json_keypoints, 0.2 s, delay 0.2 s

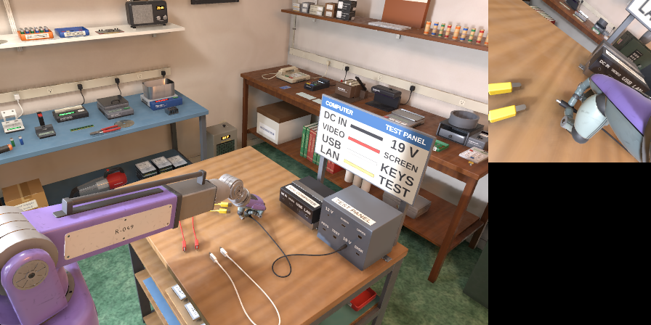R 724 163 8, -1 12 -99, 100 0 -1, 0, tips 18 38 104, 20 55 103, 7 32 70, -8 29 64, -17 31 57. Base. Camera 107 -634 825, 51 69 -50, 81 -58 2
{"arm": {"points": [724.5, 148.4, 126.8, 713.6, 163.0, 7.7, 733.6, 163.0, 7.6], "thumb": [18.2, 37.7, 104.2], "index": [19.8, 55.1, 102.8], "middle": [6.8, 32.0, 70.3], "ring": [-7.6, 28.8, 64.4], "little": [-16.7, 30.6, 56.6]}, "base": [0.0, 0.0, 0.000]}

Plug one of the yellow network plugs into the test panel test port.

{"arm": {"points": [724.3, 166.6, 115.4, 713.4, 181.4, -3.6, 733.4, 181.5, -3.7], "thumb": [21.3, 57.7, 88.3], "index": [23.6, 37.7, 88.8], "middle": [6.8, 31.8, 70.8], "ring": [-7.8, 29.2, 63.1], "little": [-16.3, 30.5, 57.8]}, "base": [0.2, 0.0, 0.000]}
